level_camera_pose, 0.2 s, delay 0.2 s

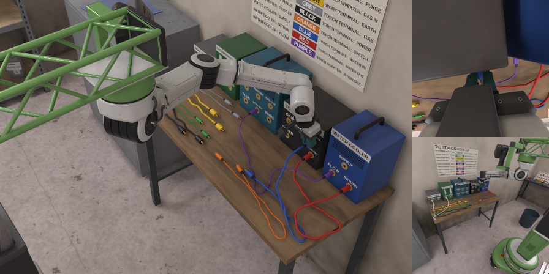R 345 1132 1173, 25 95 16, 55 0 -83, 16. Base. Camera 2085, -1 68 73, 100 2 0
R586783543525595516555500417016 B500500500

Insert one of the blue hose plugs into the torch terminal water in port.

R588783545526595517555499417000
